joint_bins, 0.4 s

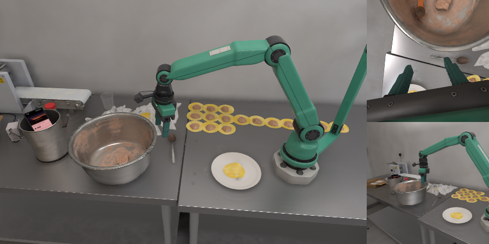R joints -49 27 81 66 155, 348 405 214, 7 8 -99, 96 -27 4, 65. Camera -291 827 822, 61 -50 -61, -64 -77 -1

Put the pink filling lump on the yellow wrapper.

130 182 45 152 144 150
